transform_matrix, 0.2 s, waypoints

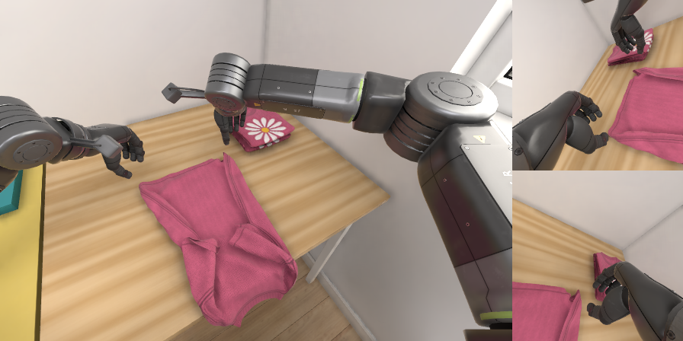R 637 -33 115, 3 0 -100, 100 -7 3, 30, tips 15 24 124, 21 69 125, 4 69 125, -13 69 121, -28 71 109. L 557 184 114, 11 -3 -99, -94 32 -12, 31, tips 15 -24 124, 21 -70 125, 4 -70 125, -12 -70 121, -28 -72 110. Base. Camera 164 -15 480, 67 -15 -73, -18 -98 3
right matrix: 0.072 0.997 0.034 0.637 0.997 -0.072 -0.002 -0.033 0.000 0.034 -0.999 0.115; gripper: 0.030; thumb: 0.015 0.024 0.124; index: 0.021 0.069 0.125; middle: 0.004 0.069 0.125; ring: -0.013 0.069 0.121; little: -0.028 0.071 0.109
left matrix: -0.323 -0.940 0.112 0.557 -0.946 0.321 -0.033 0.184 -0.005 -0.117 -0.993 0.114; gripper: 0.031; thumb: 0.015 -0.024 0.124; index: 0.021 -0.070 0.125; middle: 0.004 -0.070 0.125; ring: -0.012 -0.070 0.121; little: -0.028 -0.072 0.110
base: 0.000 0.000 0.000

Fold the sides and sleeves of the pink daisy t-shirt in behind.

right matrix: 0.210 0.977 0.032 0.641 0.978 -0.210 -0.008 -0.032 -0.001 0.033 -0.999 0.108
left matrix: -0.428 -0.899 0.090 0.561 -0.904 0.426 -0.043 0.188 0.000 -0.100 -0.995 0.106; index: 0.021 -0.069 0.125; little: -0.027 -0.072 0.110
